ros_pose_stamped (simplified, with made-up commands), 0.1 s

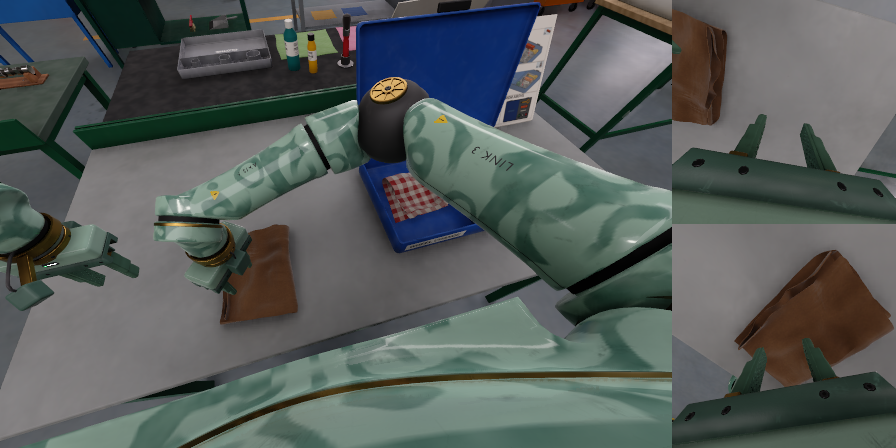R 348 133 77, 0 4 -100, 83 -56 -2, 51. L 381 333 135, 1 -1 -100, -1 100 -1, 48. Base. Head -15 58. Camera 127 -17 556, 51 -14 -85, -26 -97 0
right_pose: {position: {x: 0.3477, y: 0.1328, z: 0.0774}, orientation: {x: -0.882, y: -0.471, z: -0.009, w: 0.015}}
right_gripper: {position: 0.0506}
left_pose: {position: {x: 0.3813, y: 0.3329, z: 0.1351}, orientation: {x: -0.006, y: 1.000, z: -0.005, w: 0.003}}
left_gripper: {position: 0.0484}
base: {forward: 0.0000, left: 0.0000, turn_left: 0.000}
head: {pan: -0.262, tilt: 1.009}

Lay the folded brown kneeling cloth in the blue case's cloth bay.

right_pose: {position: {x: 0.3298, y: 0.1265, z: 0.0753}, orientation: {x: -0.843, y: -0.538, z: -0.012, w: 0.007}}
left_pose: {position: {x: 0.3812, y: 0.3325, z: 0.1350}, orientation: {x: -0.006, y: 1.000, z: -0.005, w: 0.003}}
head: {pan: -0.260, tilt: 1.007}
